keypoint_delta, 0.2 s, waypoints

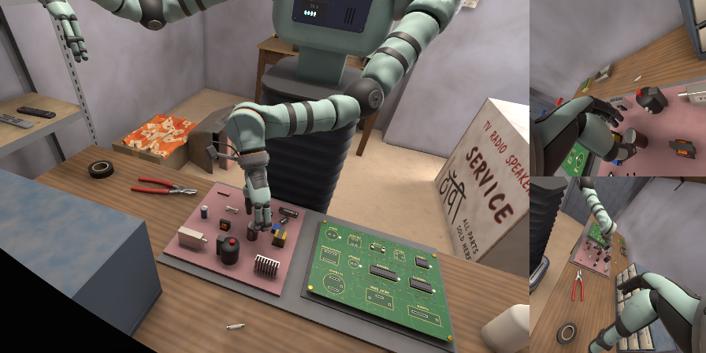R -400 204 649, 0 100 0, 66 0 -75, 81, tips 13 -10 103, 18 89 104, 3 90 105. L 24 444 406, 0 100 0, -45 0 89, 38, tips 13 -14 104, 20 -65 106, 5 -64 105. Camera 525, 7 62 78, 99 -11 0

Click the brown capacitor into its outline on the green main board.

R500500501500501499499500498t500500500m500500500 L500507501503501495498501502t500500500i500500500m500500500
